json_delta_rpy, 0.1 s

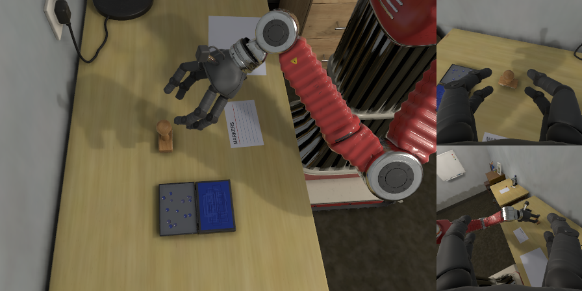R 386 27 428, 23 89 -39, 91 -34 -24, 126, tips 18 -74 147, 18 74 147, -18 74 147, -18 -74 147. L 591 279 118, 74 18 -65, 24 -97 0, 60, tips 18 38 147, 18 -38 146, -18 -38 147, -18 38 147. Camera 579 714 730, -8 -49 -87, -100 8 5

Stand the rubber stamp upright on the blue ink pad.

{"left": {"position": {"x": 4.1, "y": 1.5, "z": -3.3}}}
